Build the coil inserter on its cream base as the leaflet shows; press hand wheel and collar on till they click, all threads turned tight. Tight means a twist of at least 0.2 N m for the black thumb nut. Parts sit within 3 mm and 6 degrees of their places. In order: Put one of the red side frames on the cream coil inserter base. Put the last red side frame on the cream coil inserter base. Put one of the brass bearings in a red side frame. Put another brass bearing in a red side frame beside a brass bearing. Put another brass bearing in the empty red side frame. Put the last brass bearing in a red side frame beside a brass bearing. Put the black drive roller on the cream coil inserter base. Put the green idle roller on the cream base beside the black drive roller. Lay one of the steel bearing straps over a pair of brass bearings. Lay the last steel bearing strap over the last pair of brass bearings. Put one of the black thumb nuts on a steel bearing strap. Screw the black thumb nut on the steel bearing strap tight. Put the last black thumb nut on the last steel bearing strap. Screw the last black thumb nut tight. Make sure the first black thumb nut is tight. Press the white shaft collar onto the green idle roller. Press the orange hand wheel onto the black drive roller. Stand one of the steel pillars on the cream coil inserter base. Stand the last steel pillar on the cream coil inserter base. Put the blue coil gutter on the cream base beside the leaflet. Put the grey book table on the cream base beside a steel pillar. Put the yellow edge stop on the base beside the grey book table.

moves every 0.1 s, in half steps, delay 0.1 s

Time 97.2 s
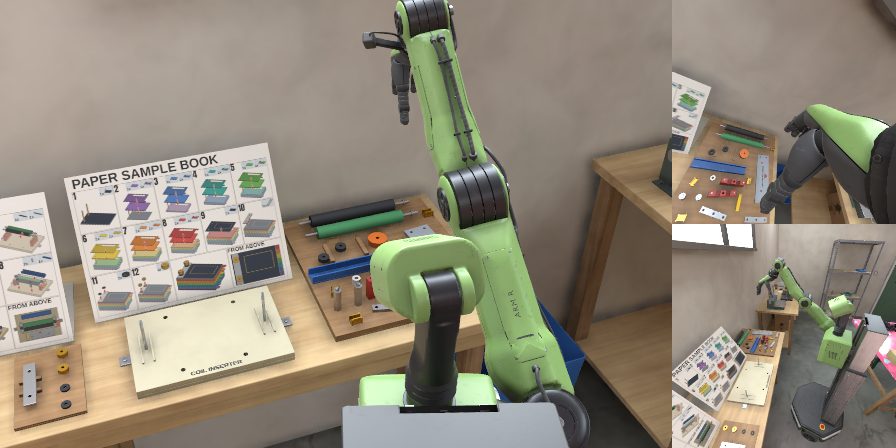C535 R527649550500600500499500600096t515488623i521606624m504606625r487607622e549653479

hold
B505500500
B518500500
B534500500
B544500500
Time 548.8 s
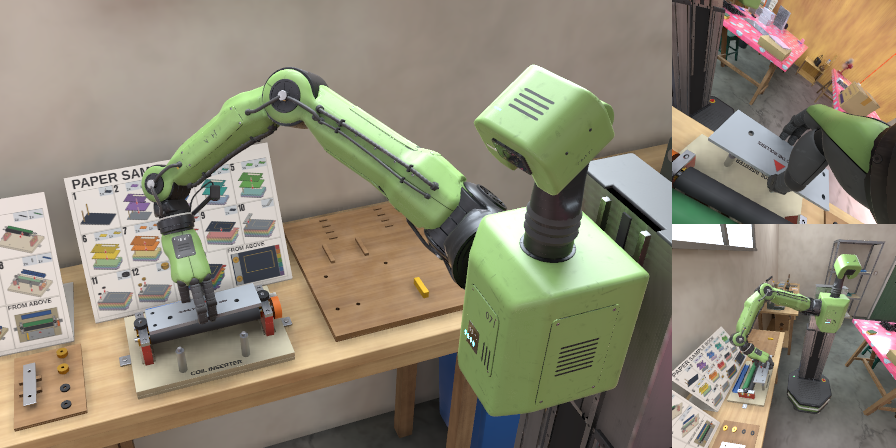C535 R438722497503600497534496406057t515511624i524584625m506584625r489543556e483632520

R498542501e500544500
R498534501e502542499
R499524498e502530499
R501514497e500516500
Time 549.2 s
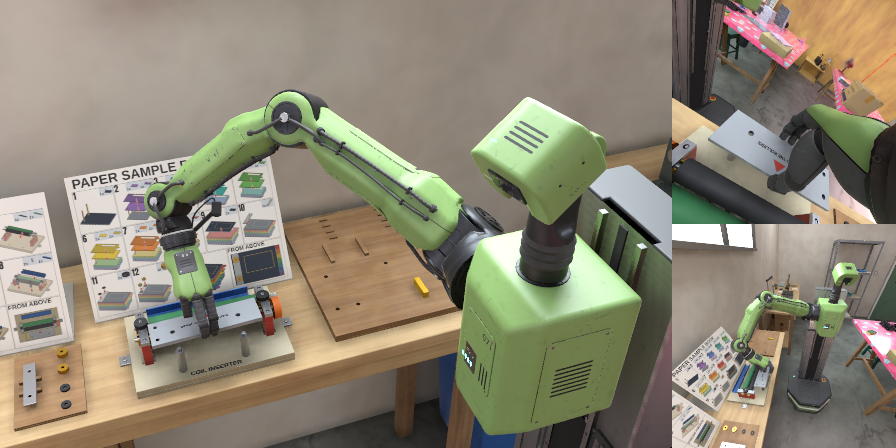C535 R438730497503600497534496406057t515511624i524584625m506584625r489543556e483642520

R502504499
hold
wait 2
R500498500t499512499i499493500m501495499
R500488500e500490500
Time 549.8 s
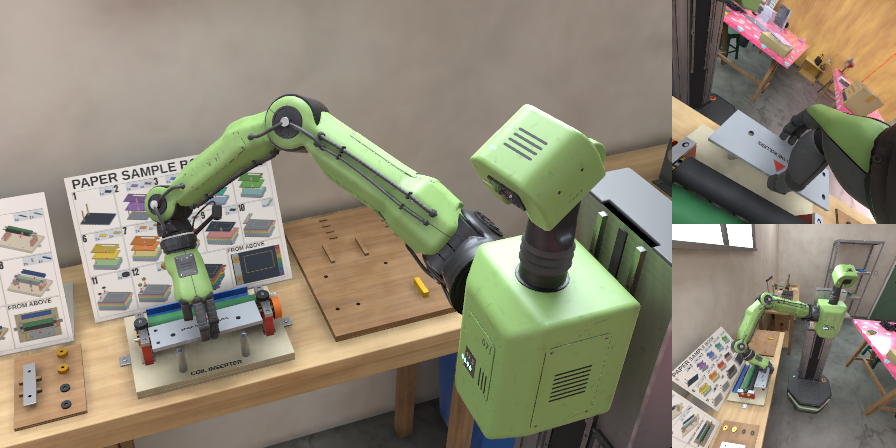C535 R438731497503600496534496406057t515511624i524584625m506584625r489543556e483644520

R500476500e500478500
R502472499e500472500
R502482499
hold
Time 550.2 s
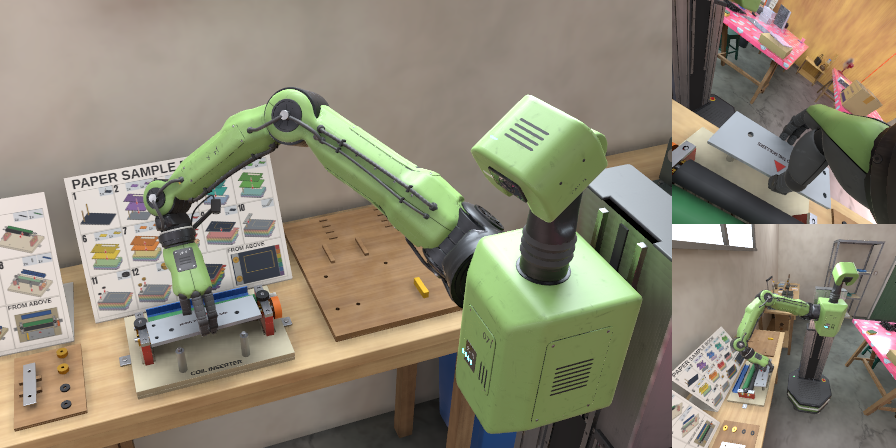C535 R438727497503600497534496406057t514511624i524583626m507584625r489543556e483640520

Rt502512499
hold
hold
R505518502499500503500
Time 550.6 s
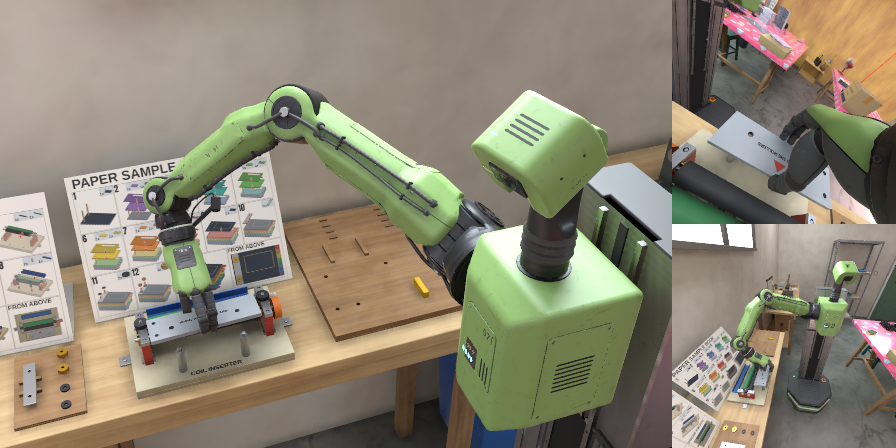C535 R438727497503600496534495406057t515511624i524583626m507584625r489543556e483640520

R509536505
R510546506502502504500
R506542504503502505500
R504532498504500505500
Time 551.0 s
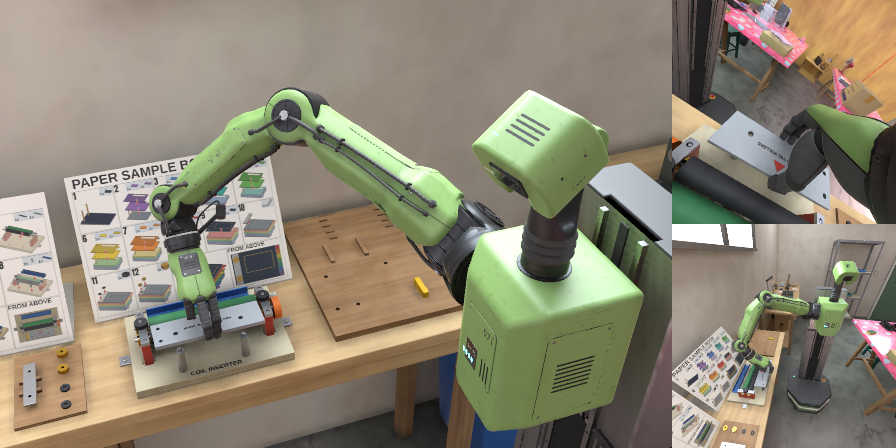C535 R439733498502600497533496406057t515511624i524583626m507584625r489543556e483642521

R501522497
R501512497503500501500
R500504500
hold
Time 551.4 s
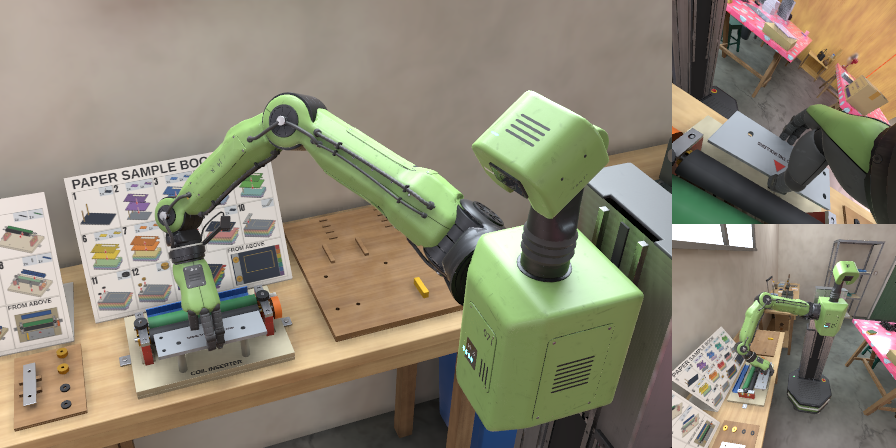C535 R439738498499600499533499406057t515511624i524583626m507584625r489543556e482643521

hold
hold
hold
R499498498
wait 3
R499500498502502499500
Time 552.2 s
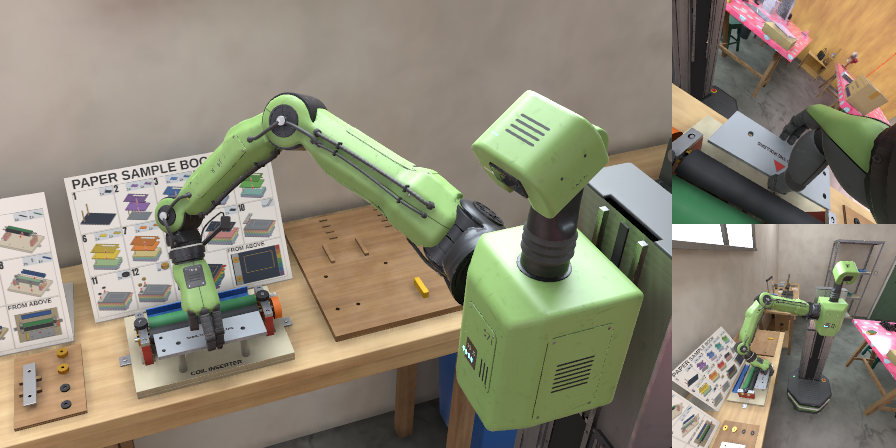C535 R439738498499600499533499406057t515511624i524583626m507584625r489543556e482643521

R499500498504502498500
R499504498504502498500
R499506498504500498500
R501508497t502512499m499495500
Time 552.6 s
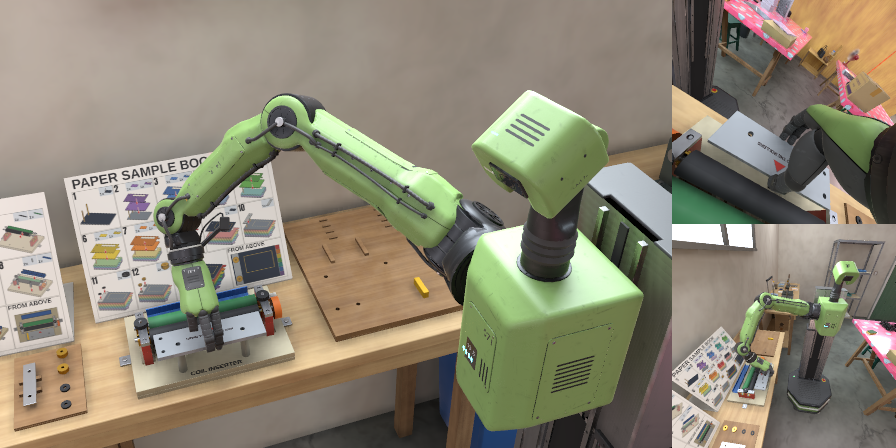C535 R439738498500600501532501405057t515511624i524583626m507584625r489543556e481643520

R502508499503500501500
R500508500
R500506500
hold
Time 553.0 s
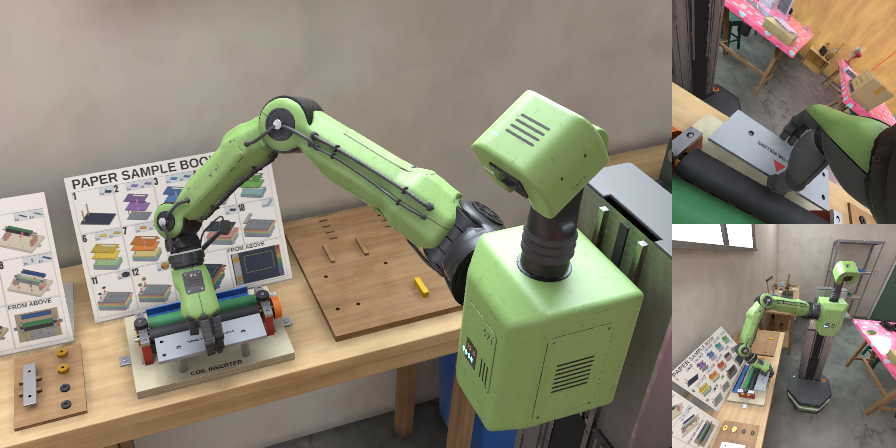C535 R439740498500600503532502405057t516511624i524584626m506584625r489543556e481644520

hold
hold
Rt500506500i500497500m500498500
R499500498t499500500i500499500m500499500
Rt500498500i500501500m500501500
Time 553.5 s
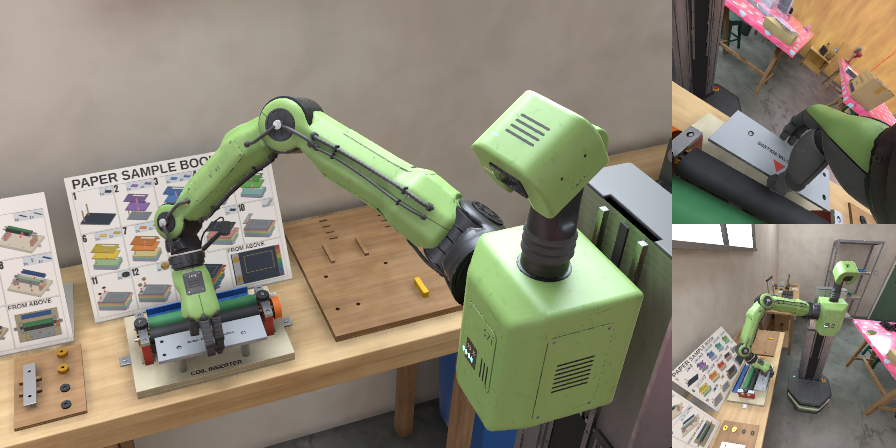C535 R439740497500600503532502405058t516511625i524584626m506584625r489543556e481644520

Rt500498500i500503500m500503500
R500500500500500500500t500497500i500505500m500505500
Rt500495500r500499502
Rt500496500r501498506
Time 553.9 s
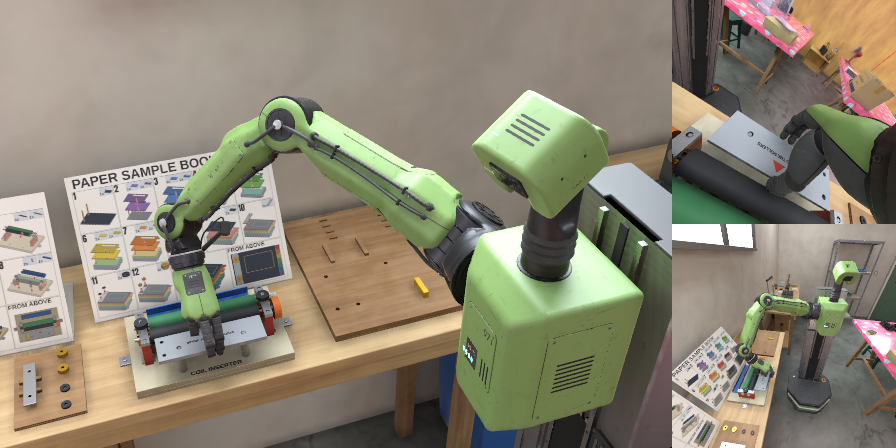C535 R439740497500600503532503405065t515508625i524588626m506588625r489543556e481644519

Rt500496500r501497507
R498492501499500498500t500496500r500498506
R498476501496500495500t499496500r500500504
R498462501493500495500r500500503
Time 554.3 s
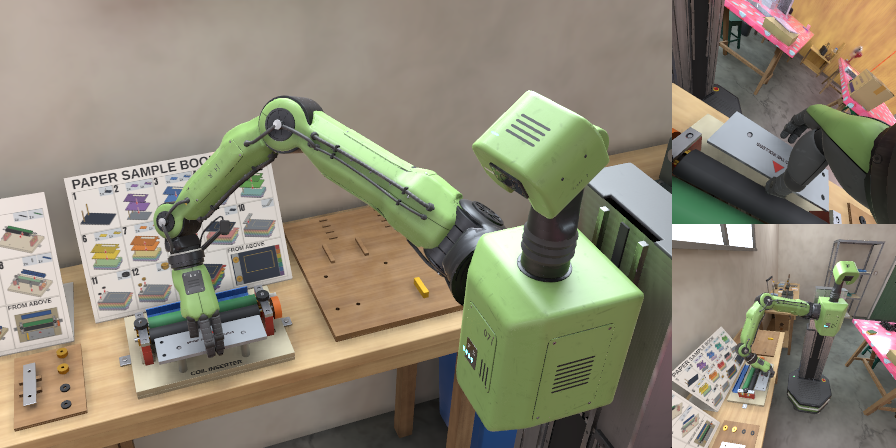C535 R439739497501600502532502405069t515505625i524589626m506589625r490540564e481644519

R501456502493500495500t500500499
R501462502495498494500t500501500
hold
hold
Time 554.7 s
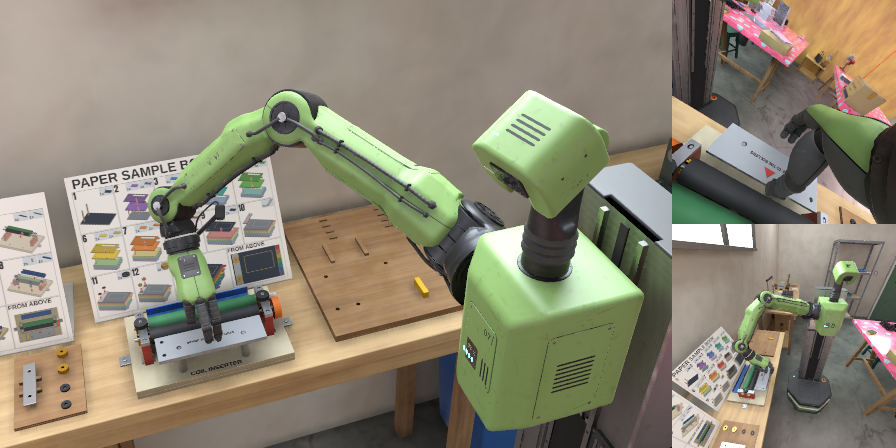C535 R439731498505600498533497406070t515504624i524589626m506589625r490540566e482642520

hold
hold
Ri500501500
Rt500496500i498505500m499489498
Rt500490500i495511500m498466482
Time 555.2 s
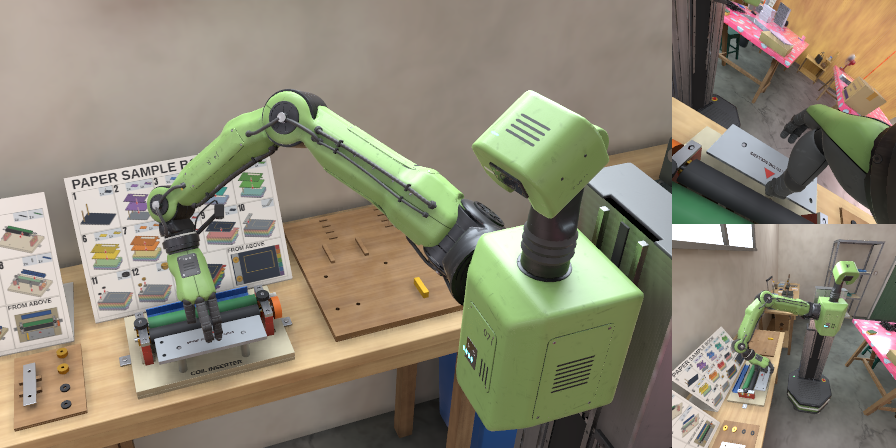C535 R439731498505600498533497406070t515504625i524590626m506588625r490540566e482642520

Rt500486499i493514499m499459463
Rt500488498i494510498m501470459
Rm501488472
Rm501497488
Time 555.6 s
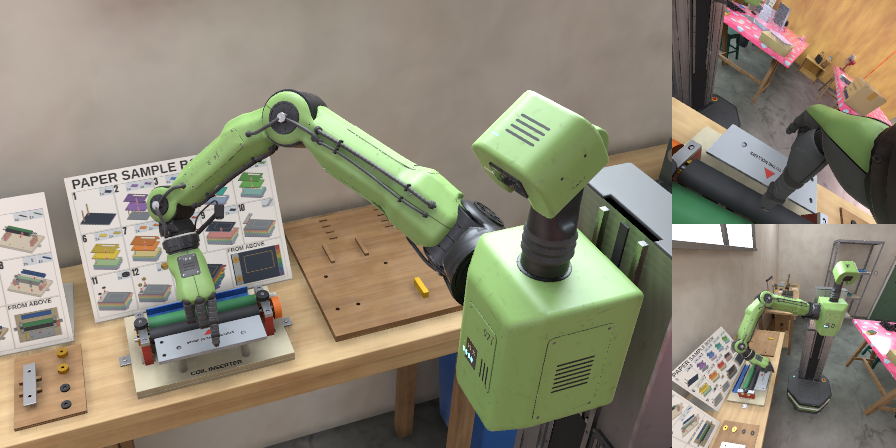C535 R439732498505600498533497406070t515489623i516605624m505544584r490540566e482642520

Rm501499494
Rm500500496
R500496500
R499490498e501490502
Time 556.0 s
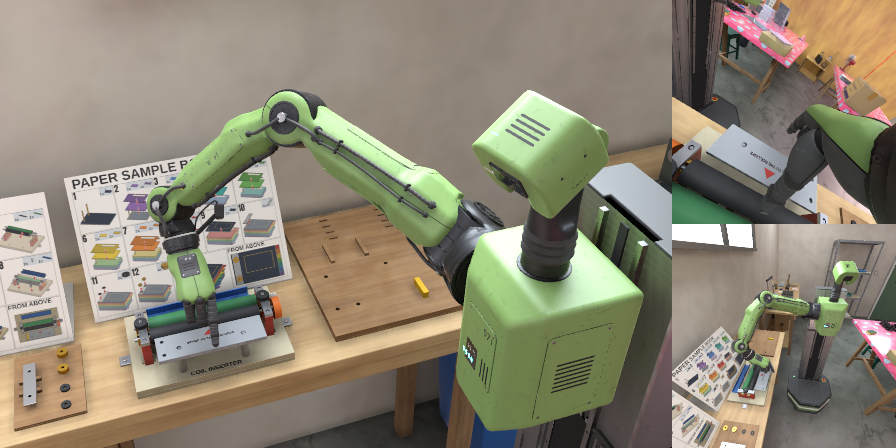C535 R439732498505600498533497406071t515488623i516605624m506543575r490540566e482642520

R499480498e501480502
R500470500e501468502
R502462499e501462502
R502454499e502456504
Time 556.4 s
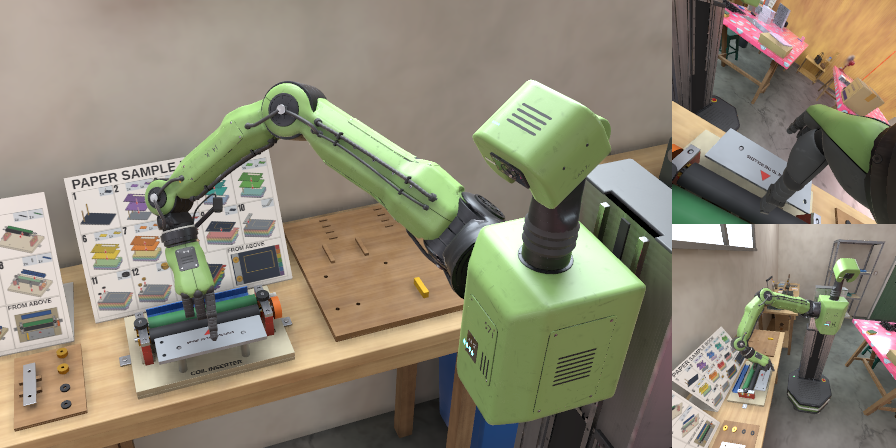C535 R439727498505600498533497406071t515488623i516605624m506543575r490540566e482638520

R502446499e504452503
R500446500e503452501
R500450500e501452502
R502450499e501454502
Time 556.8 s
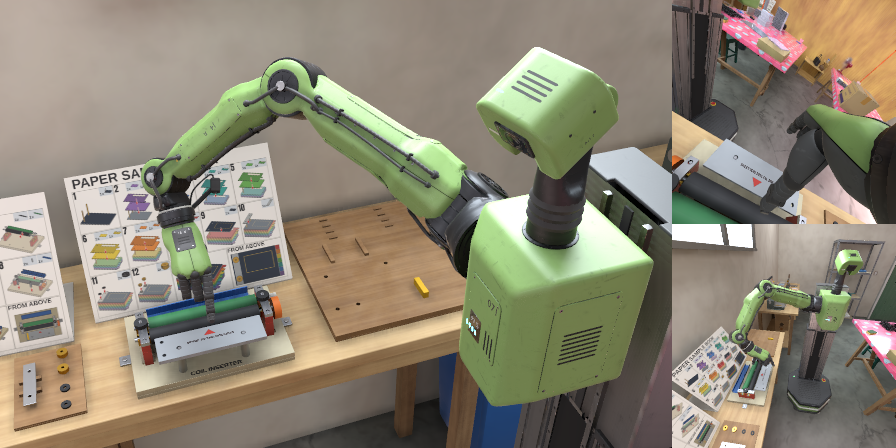C535 R439716497505600498533496406071t515488623i516605624m506543575r490540566e482628520

R502452499e501454502
R503450501e501454502
R501450502e501454502
R500450500e501454502
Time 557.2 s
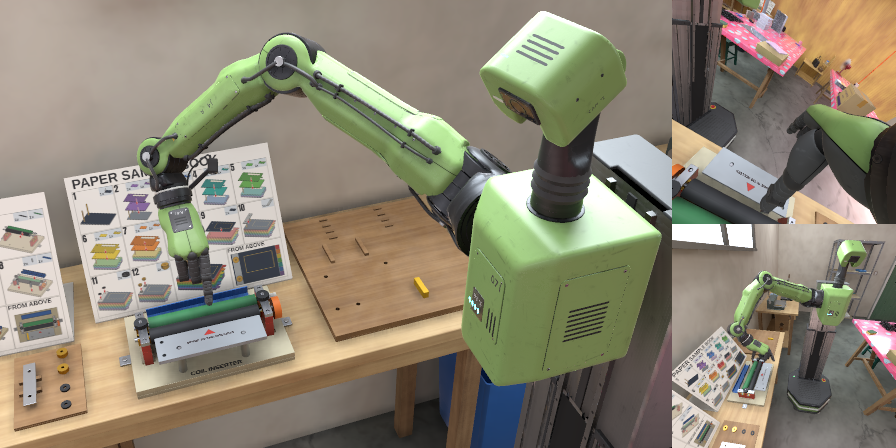C535 R439706497505600498533496406071t515488623i516605624m506543575r490540566e482618520

R502452499e501454502
R502454499e501454502
R502454499e501454502
R502450499e501454502
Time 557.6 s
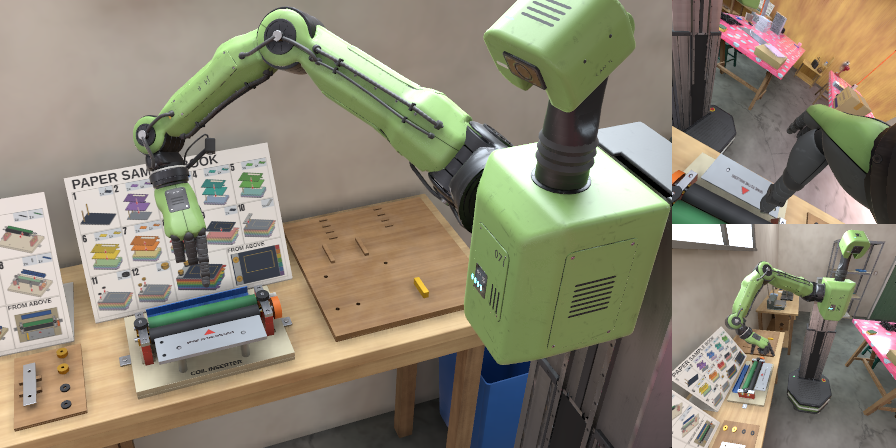C535 R439697497505600498533496406071t515488623i516605624m506543575r490540566e482608520

R502452499e501454502
R500452500e501454502
R501454502e501454502
R500452500e501454502
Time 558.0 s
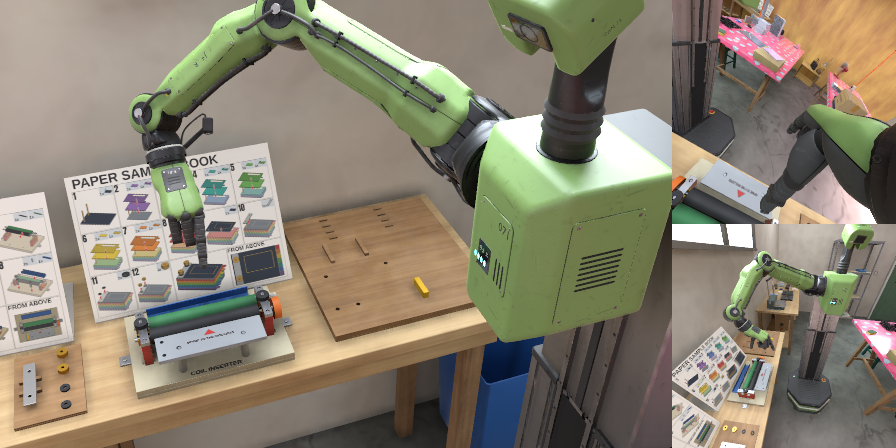C535 R439686497505600498533496406071t515488623i516605624m506543575r490540566e482598520

R502450499e501454502
R502450499e501452502
R502456499e501454502
R502464499e499458503
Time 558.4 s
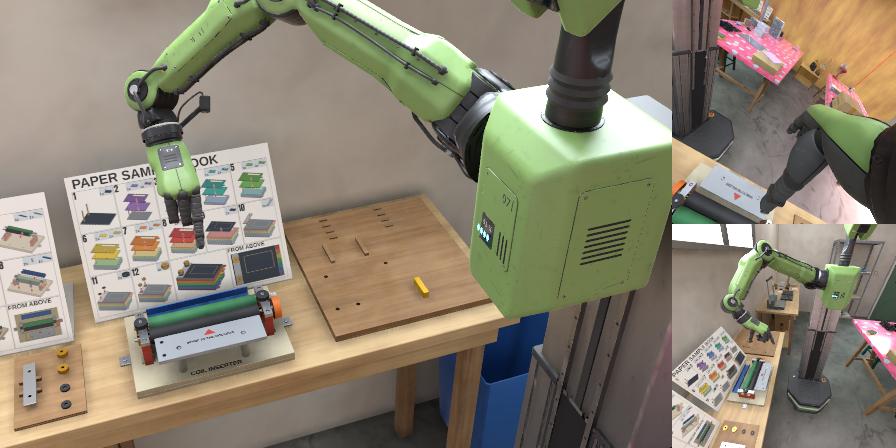C535 R439676497505600498533496406071t515488623i516605624m506543575r490540566e482588520

R502474499e501470502
R500486500e501482502
hold
hold
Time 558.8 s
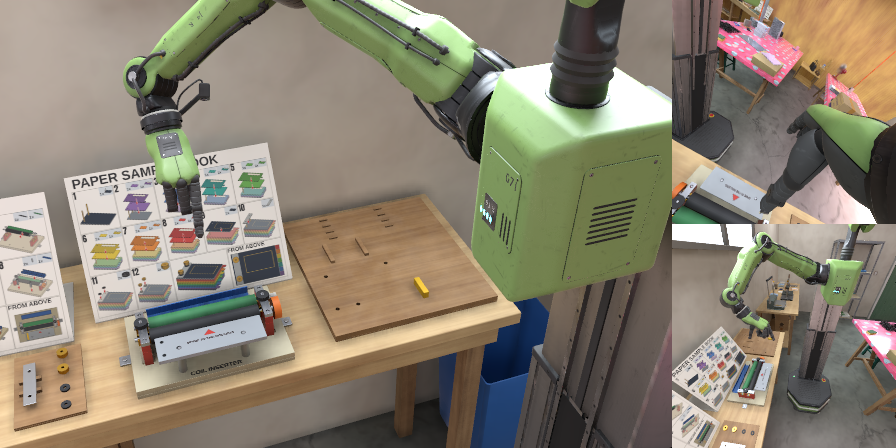C535 R439672497505600498533497406071t515488623i516605624m506543575r490540566e482582520

hold
hold
R500524509498514505500t500512502i499494502
R501554520499528512500t500517502i499489502
R507584532498540514500t500515501i500488501
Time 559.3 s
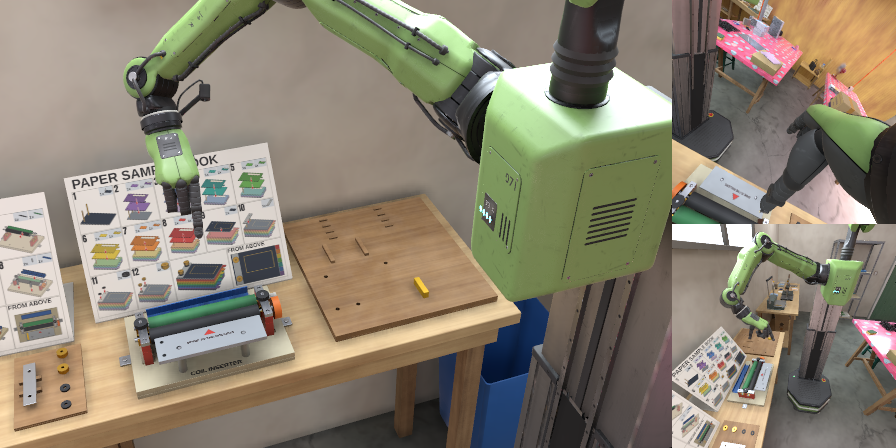C535 R439673498503600498530497405068t515490624i515604624m506543575r490540566e483582522

R510598540501548515500t500510500i500489500
R515602540502556517500t500510499i500491499
R520598537503556516500t500513500i500490500
R526592536504556513500t500512500i500489500
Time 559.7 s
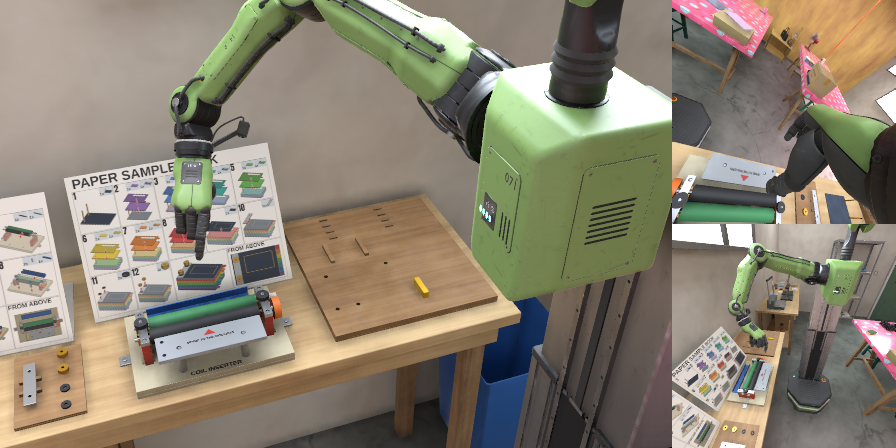C535 R441692505492600499497498400042t515508625i515588626m506543575r490540566e491593535

R533586537505558511500t500510500i500488500
R540580536507558510500t500509500i500488500
R547576537510558506500t500505500
R554570534511556504500t501503499i501495499m500501499
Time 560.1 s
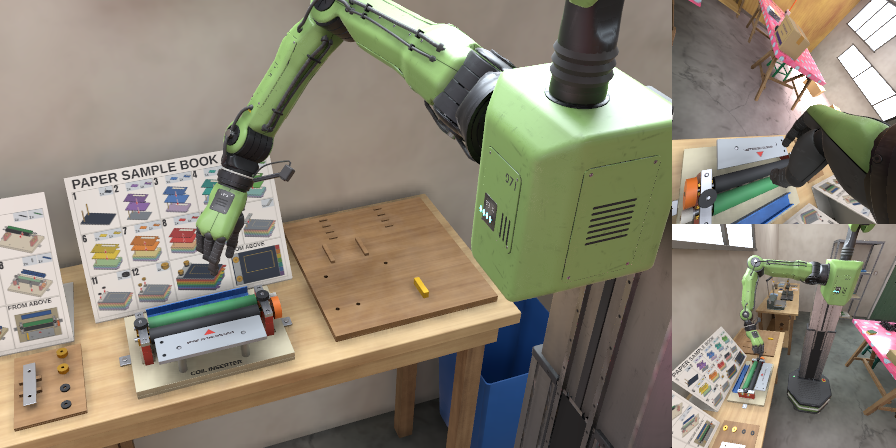C535 R447711513485599507457500410021t515522625i515574626m506543574r490540566e504605546

R559564531511556504500t500501500i500496500m500501500
R568558530512558501500t500502500i500497500
R574550529511558499500t500506499i500493499m500500499r500501498
R577542525512552497500t500501500i500498500m500500501r500501500
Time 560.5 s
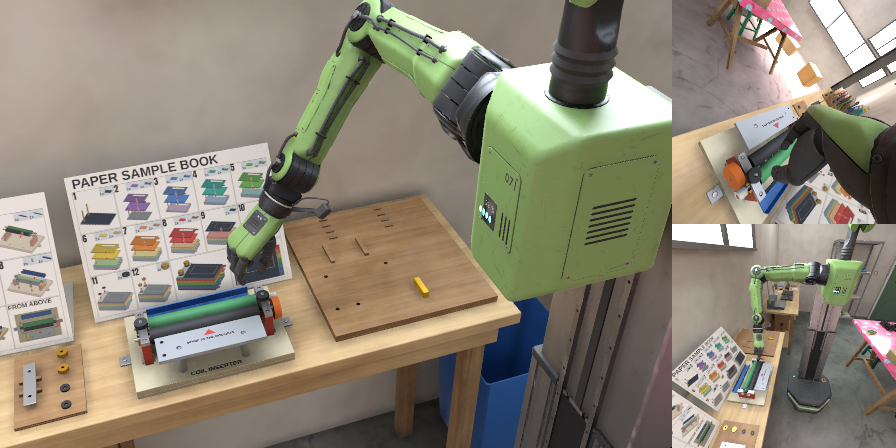C535 R460724521489597519425504434015t515525624i515568626m506544574r490540566e519618553

R574534520512546497500t500504499i500495499m500500499
R562524514509538496500t500498500i500502500m500500501r500500501
R548514508507530497500t500499500i499502500
R527506505505516497500t500498501
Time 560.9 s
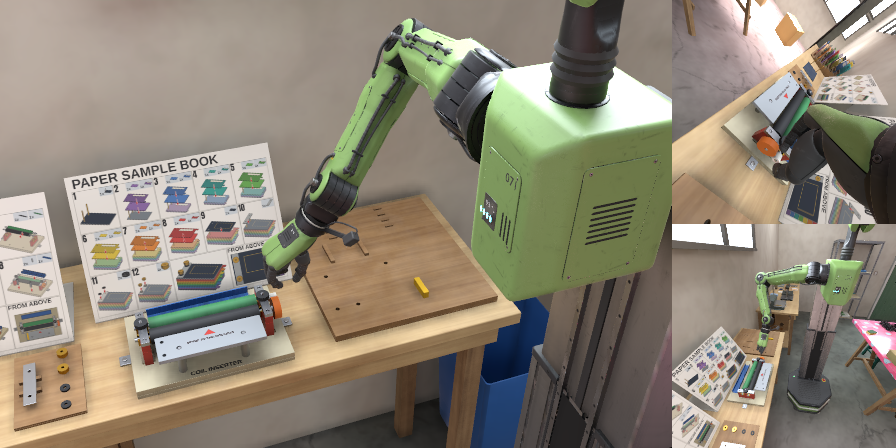C535 R475732525499596528407510464009t515529624i516564625m506544573r490541566e534628555

R510502502
hold
hold
hold
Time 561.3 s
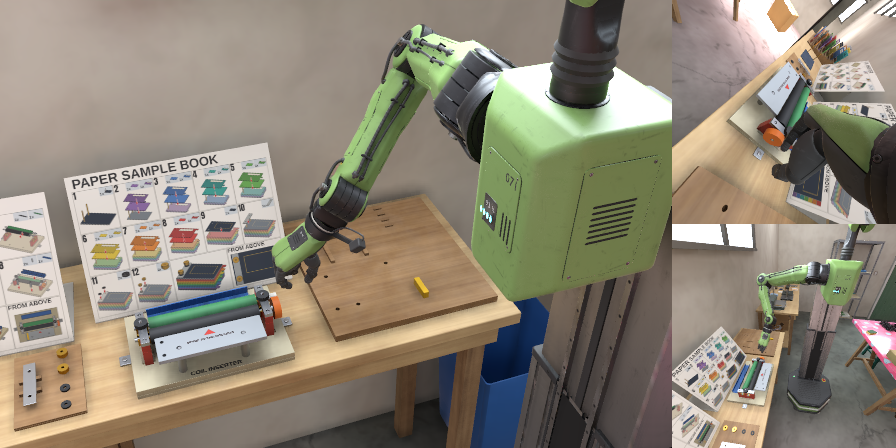C535 R479733526503595530405512471013t515527625i515566625m506544574r490541566e537630555

hold
B497500500
B488500500
B476500500
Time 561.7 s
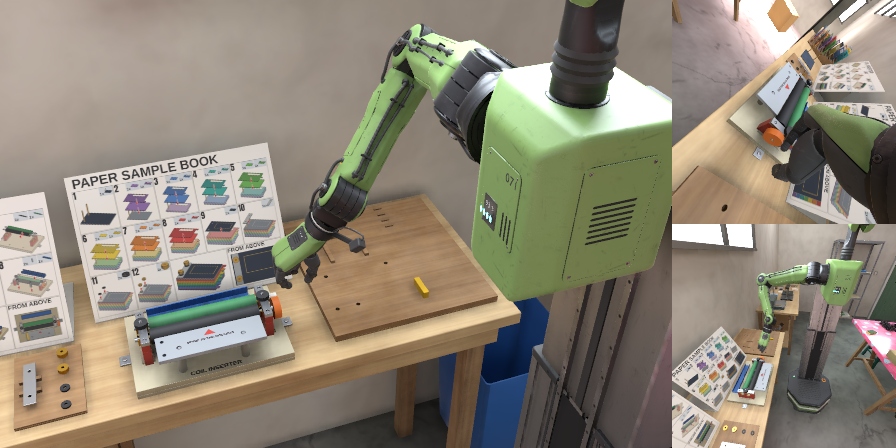C535 R479733526503595531405512470013t515527625i515566625m506544574r490541566e537630555

B463500500
B451500500
B442500500
B436500500
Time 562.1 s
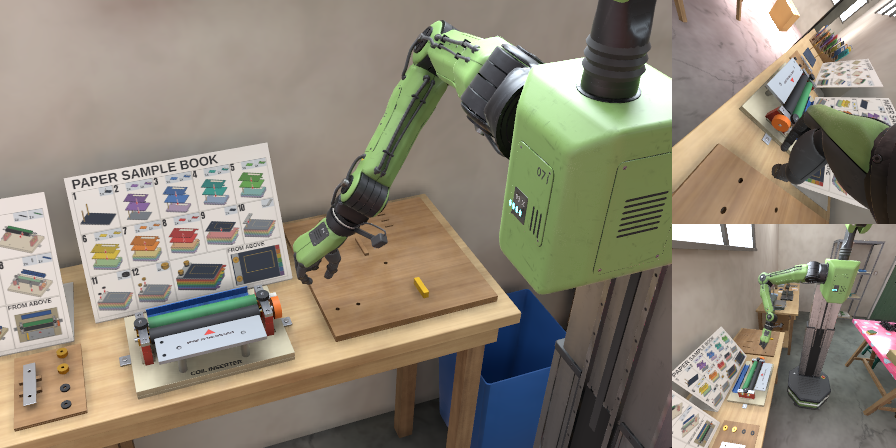C535 R491733530503595531405512470013t515527625i515566625m506544574r490541566e550630559

B434500499
B434500499
B437500500
B441500500
